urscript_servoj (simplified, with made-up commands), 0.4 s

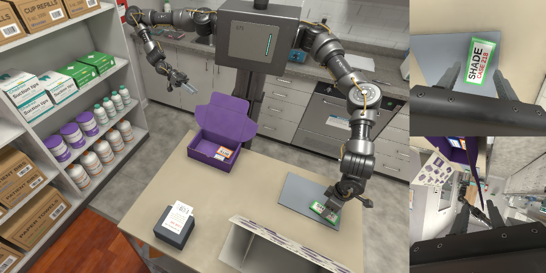R joints 62 90 -113 138 1 18 14, 285 -237 239, 26 92 -31, -90 10 -43, 35. L joints 80 35 -118 44 -60 18 -9, 605 483 51, 0 0 -100, 91 -42 0, 66. Torso joints 902. Base. Camera 1163 140 895, -65 -23 -72, -34 94 1
right: servoj([1.0769, 1.5732, -1.9795, 2.4163, 0.0092, 0.3149, 0.2439])
right: rq_move(173)
left: servoj([1.3988, 0.6058, -2.0627, 0.7657, -1.0433, 0.3072, -0.1540])
left: rq_move(102)
set_torso([0.902])
set_base([0.000, 0.000, 0.0000])

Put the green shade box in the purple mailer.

left: servoj([1.3326, 0.5533, -2.0831, 0.6507, -0.9951, 0.3519, -0.1759])
set_base([0.000, 0.000, 0.0003])
